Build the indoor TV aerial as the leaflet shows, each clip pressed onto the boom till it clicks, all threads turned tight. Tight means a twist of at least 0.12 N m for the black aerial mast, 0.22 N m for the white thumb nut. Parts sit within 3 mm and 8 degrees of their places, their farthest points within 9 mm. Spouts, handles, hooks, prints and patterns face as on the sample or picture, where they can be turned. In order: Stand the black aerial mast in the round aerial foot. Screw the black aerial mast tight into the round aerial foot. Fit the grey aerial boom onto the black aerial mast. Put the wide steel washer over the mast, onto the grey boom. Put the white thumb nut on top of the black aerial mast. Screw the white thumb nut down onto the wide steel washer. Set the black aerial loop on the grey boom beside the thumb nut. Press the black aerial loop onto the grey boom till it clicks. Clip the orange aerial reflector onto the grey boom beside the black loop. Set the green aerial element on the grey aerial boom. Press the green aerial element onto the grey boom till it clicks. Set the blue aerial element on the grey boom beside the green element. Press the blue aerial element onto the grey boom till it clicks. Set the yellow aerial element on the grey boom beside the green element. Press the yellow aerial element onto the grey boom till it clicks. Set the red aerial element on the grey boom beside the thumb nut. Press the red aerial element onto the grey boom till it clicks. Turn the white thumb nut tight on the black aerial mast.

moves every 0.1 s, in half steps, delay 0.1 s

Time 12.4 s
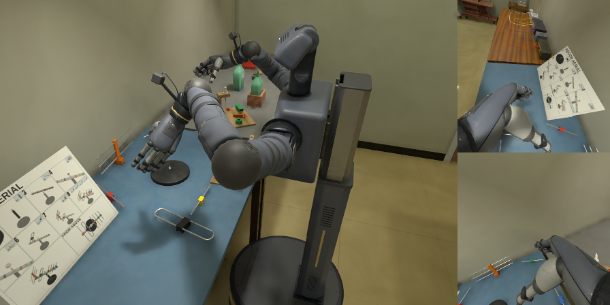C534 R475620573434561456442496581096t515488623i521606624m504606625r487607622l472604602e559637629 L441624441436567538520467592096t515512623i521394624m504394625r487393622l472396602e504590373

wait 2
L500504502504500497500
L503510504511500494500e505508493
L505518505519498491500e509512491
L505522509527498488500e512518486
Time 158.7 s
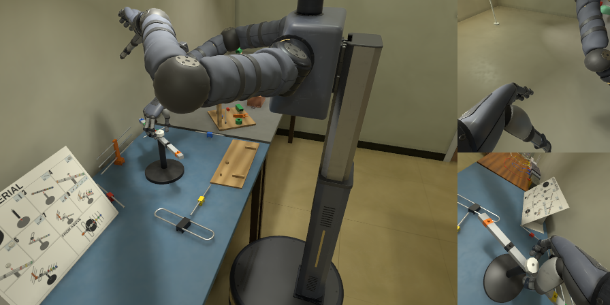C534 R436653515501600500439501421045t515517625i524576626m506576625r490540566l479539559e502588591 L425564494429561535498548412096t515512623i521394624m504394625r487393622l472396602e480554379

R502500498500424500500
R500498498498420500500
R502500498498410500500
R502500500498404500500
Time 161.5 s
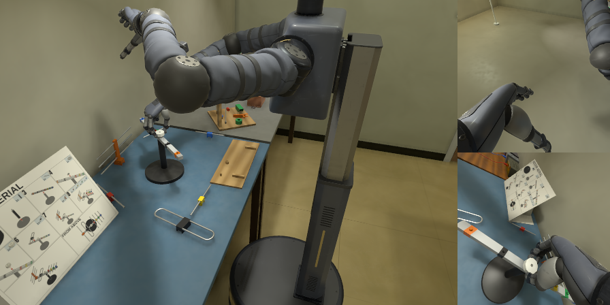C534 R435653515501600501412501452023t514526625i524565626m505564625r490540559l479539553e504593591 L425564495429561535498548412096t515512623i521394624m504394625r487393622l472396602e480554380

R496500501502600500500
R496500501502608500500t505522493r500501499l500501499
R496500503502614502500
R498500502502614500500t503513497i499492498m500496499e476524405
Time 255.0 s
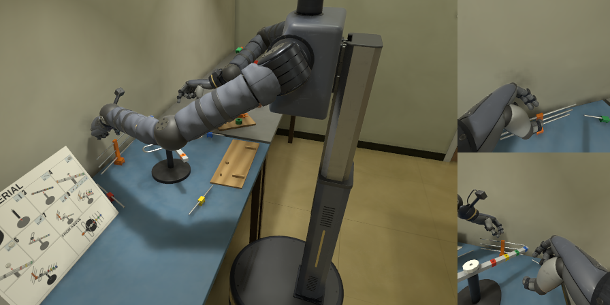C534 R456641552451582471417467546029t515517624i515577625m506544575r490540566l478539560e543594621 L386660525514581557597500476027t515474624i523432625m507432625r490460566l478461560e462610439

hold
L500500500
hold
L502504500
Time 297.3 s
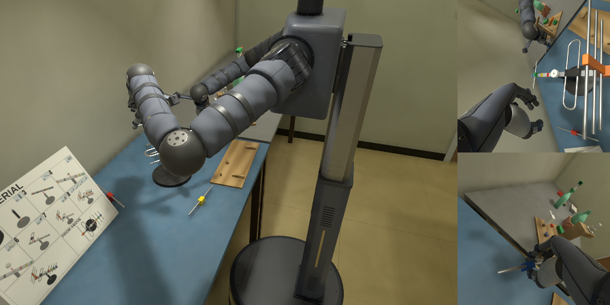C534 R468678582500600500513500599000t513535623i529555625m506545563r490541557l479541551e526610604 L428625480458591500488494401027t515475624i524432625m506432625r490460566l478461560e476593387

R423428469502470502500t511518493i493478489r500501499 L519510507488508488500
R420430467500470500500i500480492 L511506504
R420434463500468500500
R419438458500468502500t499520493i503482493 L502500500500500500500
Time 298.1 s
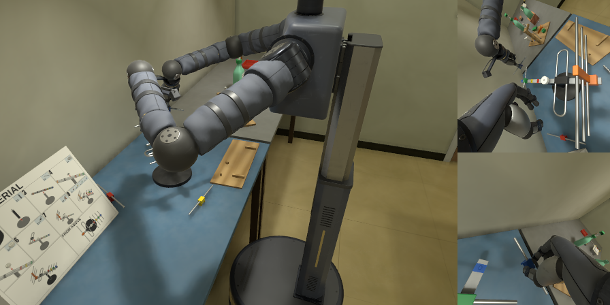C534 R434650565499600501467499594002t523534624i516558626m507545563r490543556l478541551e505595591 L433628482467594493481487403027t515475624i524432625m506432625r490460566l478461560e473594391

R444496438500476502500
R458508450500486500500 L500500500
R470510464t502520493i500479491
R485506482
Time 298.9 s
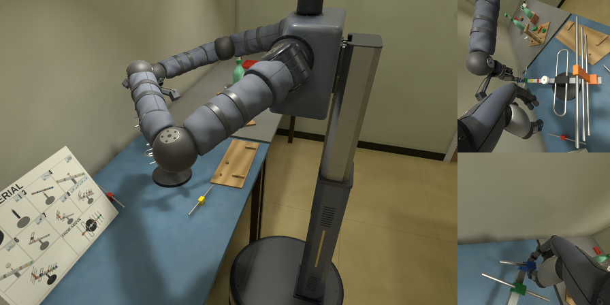C534 R419649549499600501452498587003t514533624i516557626m507545563r490543556l478541551e496592576 L433628482467594494481487403027t515475624i524432625m506432625r490460566l478461560e473594391

R500502498504508499500
R500504498508520499500t499521492i503483493
R499506496512528498500t497521493
R497506496512532498500
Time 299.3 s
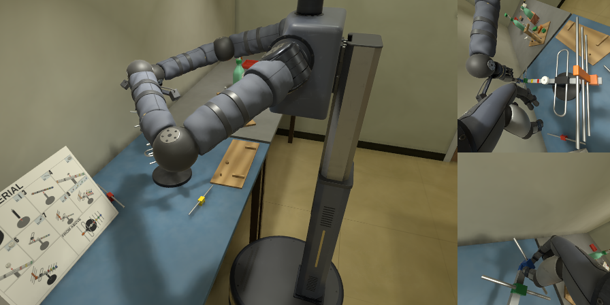C534 R419650549499600504458496591003t524533624i516557625m507545563r490543556l478541551e495593572 L433628482467594493481487403027t515475624i524432625m506432625r490460566l478461560e473594391

R497506496512532498500t496520493
R498504498512530496500
R500504498510524497500
R500502498506516499500t498519493i504480492
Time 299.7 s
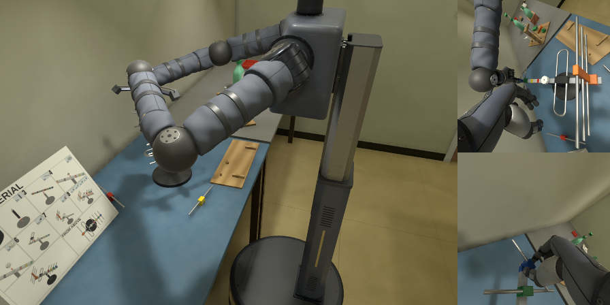C534 R418651549503599512479489597003t521534624i516558626m507545563r490543556l478541551e492593558 L433628482467594493481487403027t515475624i524432625m506432625r490460566l478461560e473594391

R500506500504508499500
R500508502
R502510502t500519493i500479491
R502510500
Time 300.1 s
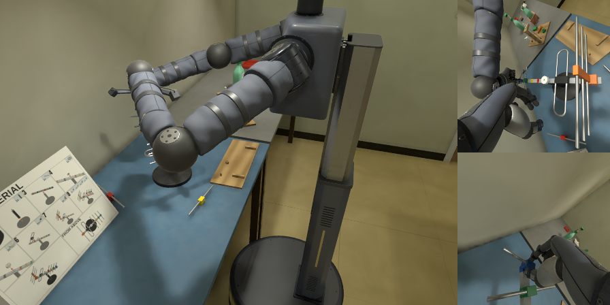C534 R418652549505599515487485598003t517534624i521558626m507545563r490543556l478541551e491593551 L433628482467594494481487403027t515475624i524432625m506432625r490460566l478461560e473594391

R500508500
Rt505519493
hold
hold
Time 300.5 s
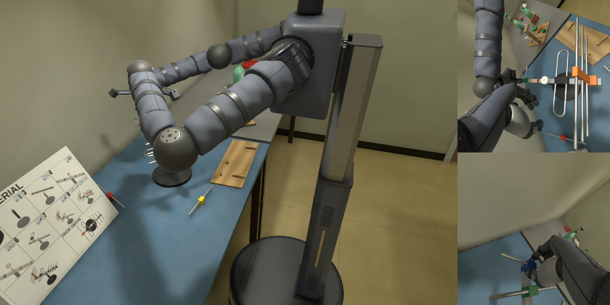C534 R418653549505599516487485598002t514534624i518559626m507545563r490543556l478541551e491593550 L433628482466594494481487403027t515475624i524432625m506432625r490460566l478461560e473594391

R502498500
R502492500
R500494500498494502500t506519493
R500496502496486503500
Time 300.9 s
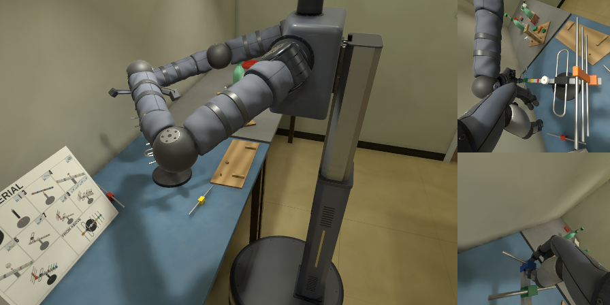C534 R419652549505599515487485598003t515534624i518558626m507545563r490543556l478541551e491593551 L433628482467594494481487403027t515475624i524432625m506432625r490460566l478461560e473594391

R503498504494480503500e506498556
R505498503494478503500
R505500503494478503500
R504500501496480503500
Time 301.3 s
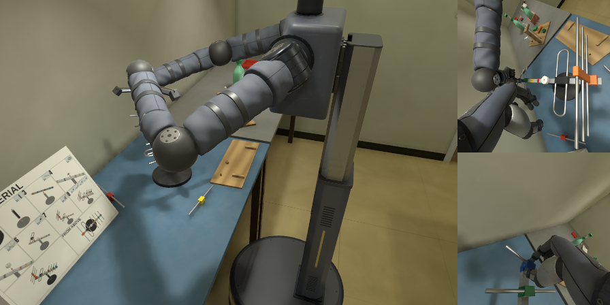C534 R419652549501599513474488596003t518534624i518558626m507545563r490543556l478541551e492593561 L433628482467594494481487403027t515475624i524432625m506432625r490460566l478461560e473594391

R502500500496484503500
R500500500496490503500
R500504502498494500500
R500508500
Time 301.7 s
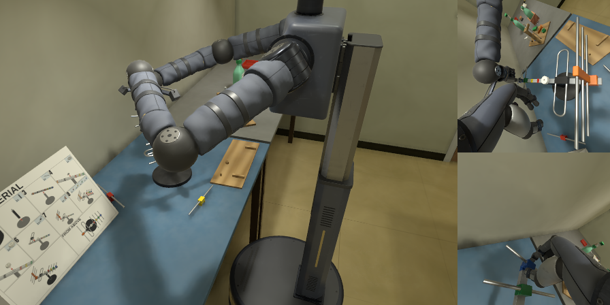C534 R419652549498599510463490593003t518534624i518558626m507545563r490543556l478541551e494594568 L433628482467594494481487403027t515475624i524432625m506432625r490460566l478461560e473594391

R500510500500500500500
R502512500
hold
hold
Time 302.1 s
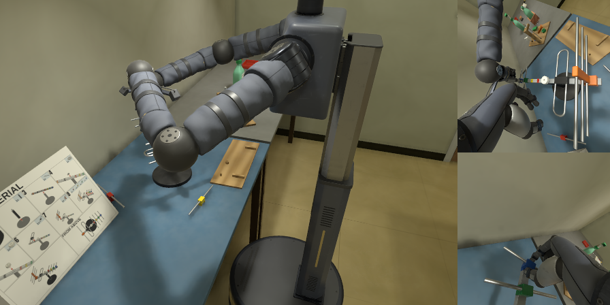C534 R419653549497599510462490592003t519534624i518559626m507545563r490543556l478541551e494594568 L433628482467594494481487403027t515475624i524432625m506432625r490460566l478461560e473594391

Rt501518494
hold
hold
R502500500
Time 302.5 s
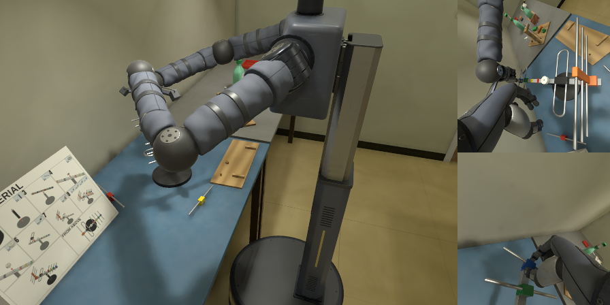C534 R419653549497599510462490592003t519534624i518559626m507545563r490543556l478541551e494594568 L433628482467594494481487403027t515475624i524432625m506432625r490460566l478461560e473594391

R502492500500500500500
R502494500505496505500
R502496500508490511500
R504498501513484516500
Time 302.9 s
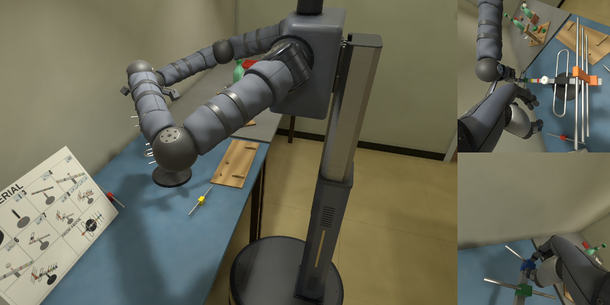C534 R419652549495599512461487591003t519533624i518558626m507545563r490543556l478541551e495594569 L433628482467594494481487403027t515475624i524432625m506432625r490460566l478461560e473594391

R506500501515482520500
R508502501515480522500
R506502501515480520500t501519493e508498525
R506502501515484518500
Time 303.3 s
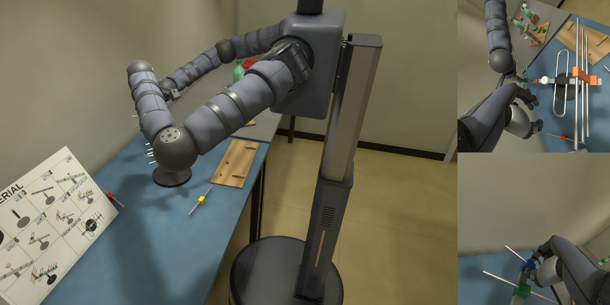C534 R420652550478595521451471583003t519533624i518558626m507545563r490543556l478541551e497595575 L433628482467594494481487403027t515475624i524432625m506432625r490460566l478461560e473594391

R506502499513486516500
R504502499508488513500
R502502502505492509500
R502504502
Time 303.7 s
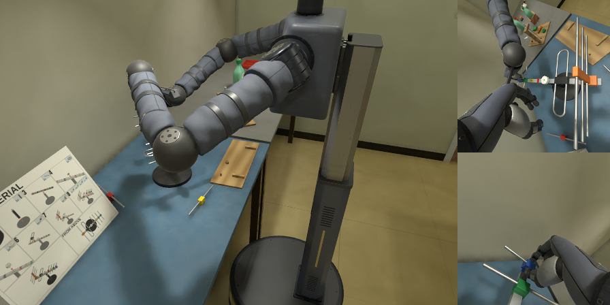C534 R420652550466590525447459575003t518534624i518558626m507545563r490543556l478541551e498595579 L433628482467594494481487403027t515475624i524432625m506432625r490460566l478461560e473594391

R500508502502498502500
R500512500
R500514500
R500512502
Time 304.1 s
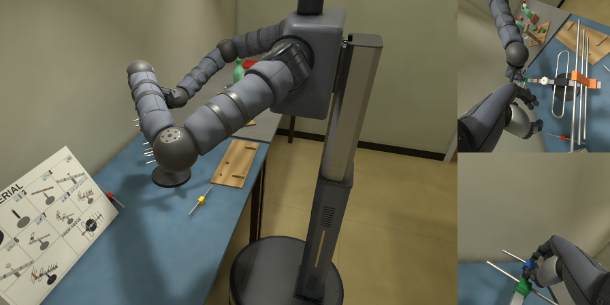C534 R420653550464589526447457573003t518534624i518559626m507545563r490543556l478541551e499596579 L433628482466594494481487403027t515475624i524432625m506432625r490460566l478461560e473594391

hold
hold
hold
R500500500
R500494500498502498500
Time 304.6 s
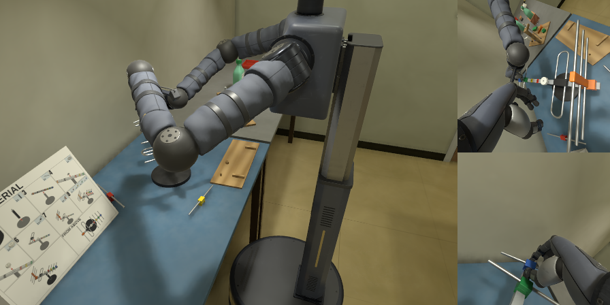C534 R420654550463589526447457573003t517534624i518559626m507545563r490543556l478541551e499597579 L433628482466594494481487403027t515475624i524432625m506432625r490460566l478461560e473594391

R500494502491504497500
R501496504483504496500
R501498506477506497500
R501498504473506496500
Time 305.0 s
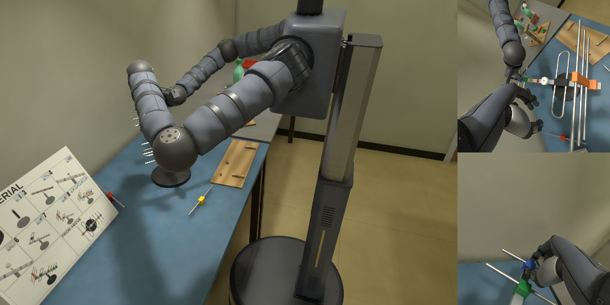C534 R420652550466591521448463577003t517534624i518559626m507545563r490543556l478541551e499596581 L433628482467594494481487403027t515475624i524432625m506432625r490460566l478461560e473594391

R501500504471506494500e509496523
R501500504471508496500
R501500504475508496500
R503500504479506495500
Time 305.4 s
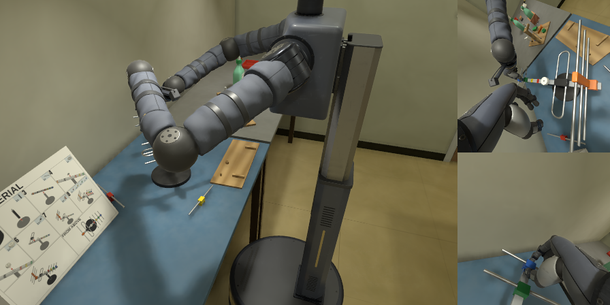C534 R420652550469595504451481585003t517534624i518559626m507545563r490543556l478541551e502596585 L433628482467594494481487403027t515475624i524432625m506432625r490460566l478461560e473594391

R503500504483504496500
R500500502486502498500
R500504500
R500508502
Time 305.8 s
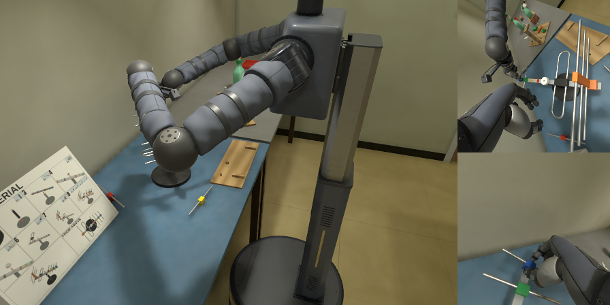C534 R421652550471595492454494589003t517534624i518559626m507545563r490543556l478541551e504597588 L433628482467594494481487403027t515475624i524432625m506432625r490460566l478461560e473594391

R500512500
R500514500
R502512502
R502510502
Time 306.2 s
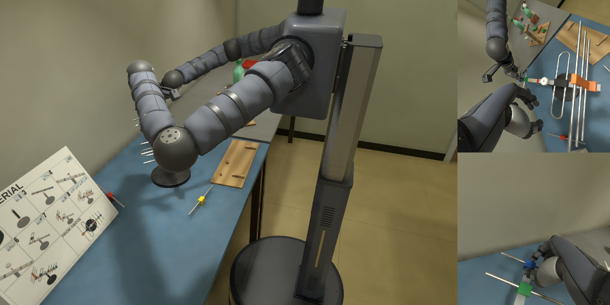C534 R420653550471595491454494589003t518534624i518559626m507545563r490543556l478541551e504598588 L433628482466594494481487403027t515475624i524432625m506432625r490460566l478461560e473594391

hold
hold
R502498500
R502490500500502500500
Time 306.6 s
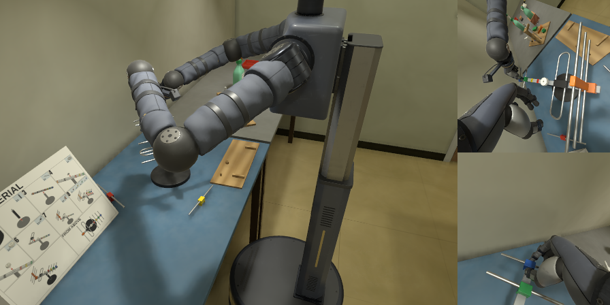C534 R421654551471595491454494589003t518534624i518559626m507545563r490543556l478541551e504598588 L433628482466594494481487403027t515475624i524432625m506432625r490460566l478461560e473594391

R504492501497504507500
R509496503494504513500
R511498504494504513500e513502516
R509498503496504511500
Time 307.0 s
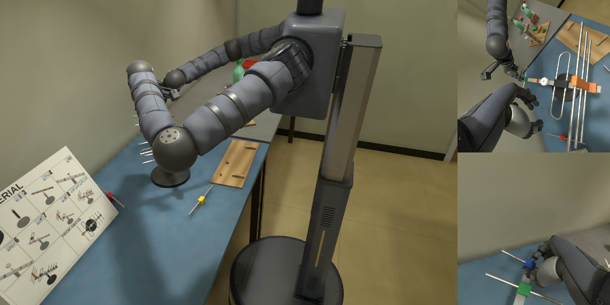C534 R421652551467594490456494590003t518534624i518559626m507545563r490543556l478541551e505598590 L433628482467594494481487403027t515475624i524432625m506432625r490460566l478461560e473594391

R504502501
R502510500500502502500
R500512500
R500512500
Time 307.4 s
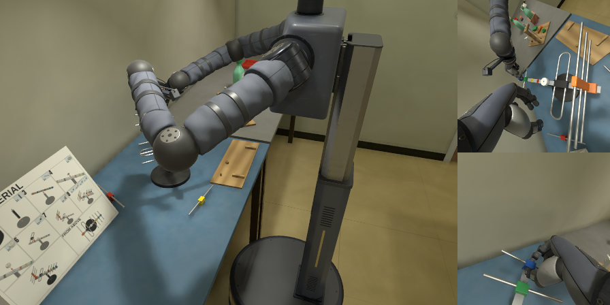C534 R422653551462592489458494591003t518534624i518559626m507545563r490543556l478541551e507599591 L433628482467594494481487403027t515475624i524432625m506432625r490460566l478461560e473594391

hold
hold
R502508502
hold
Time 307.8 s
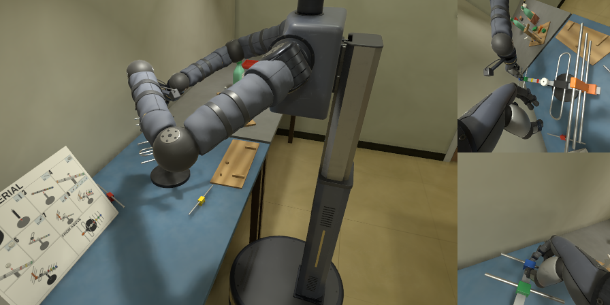C534 R422654551461591489459494591003t518534624i518559626m507545563r490543556l478541551e507599591 L433628482466594494481487403027t515475624i524432625m506432625r490460566l478461560e473594391

hold
hold
R502498500
R502490500
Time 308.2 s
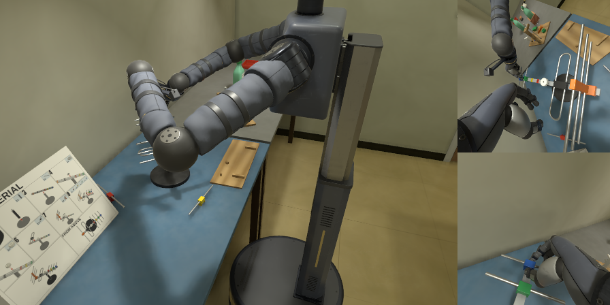C534 R422654551461592489459494591003t518534624i518559626m507545563r490543556l478541551e507599591 L433628482467594494481487403027t515475624i524432625m506432625r490460566l478461560e473594391

R502492502497500505500
R503496504493502509500
R505500505493502509500
R503500506495502509500
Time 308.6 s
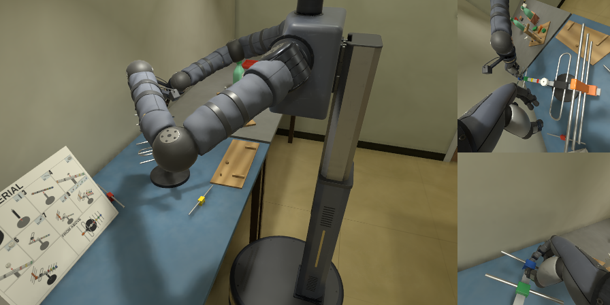C534 R423652551459590487459495591003t518534624i518559626m507545563r490543556l478541551e508600592 L433628482467594494481487403027t515475624i524432625m506432625r490460566l478461560e473594391

R502504502497500507500
R500508500
R500510500
R500512500
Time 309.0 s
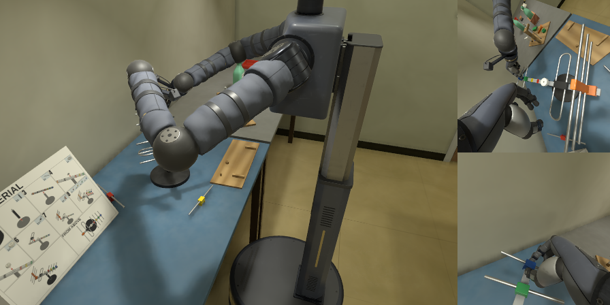C534 R423653552455588485460495591003t518534624i518559626m507545563r490543556l478541551e510601594 L433628482467594494481487403027t515475624i524432625m506432625r490460566l478461560e473594391

hold
R502508502
hold
hold
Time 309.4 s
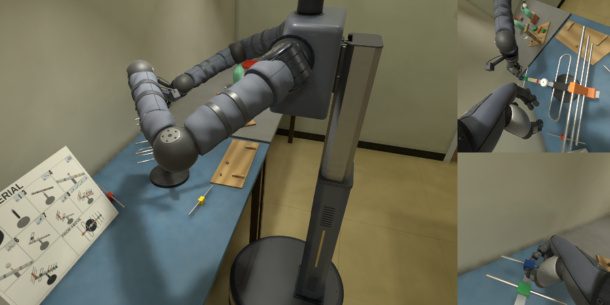C534 R423654552454588485460495591003t518534624i518559626m507545563r490543556l478541551e510602593 L433628482466594494481487403027t515475624i524432625m506432625r490460566l478461560e473594391

hold
R500496502t500518494i501478491
R502490502
R502490502498502502500e499492506
